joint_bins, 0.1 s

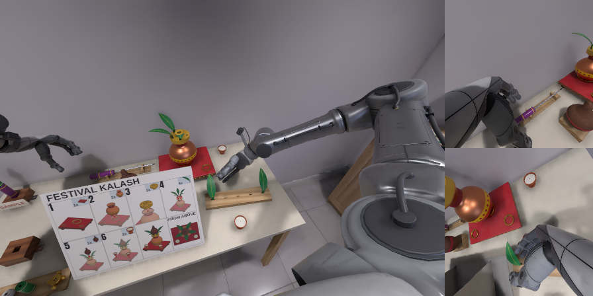R joints 63 79 -93 121 94 -24 103, 531 -225 844, -19 90 -39, 55 -23 -80, 38, tips 14 23 134, 25 78 135, 6 77 135, -11 79 132. L joints 76 54 -77 61 118 -50 -2, 800 292 925, -21 -32 -92, -92 38 8, 79, tips 11 -3 134, 25 -98 136, 6 -99 135, -12 -99 131. Torso joints 694. Base. Head -26 42. Camera 131 -37 1399, 66 -33 -67, -44 -90 0

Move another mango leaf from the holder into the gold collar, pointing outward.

125 125 127 125 126 130 127 94 128 128 128 128 128 128 128 128 128 128 128 128 128 128 128 128 128 128 128 195 128 128 128 128 128 128 128 128 128 128 128 128 128 128 128 128 128 128
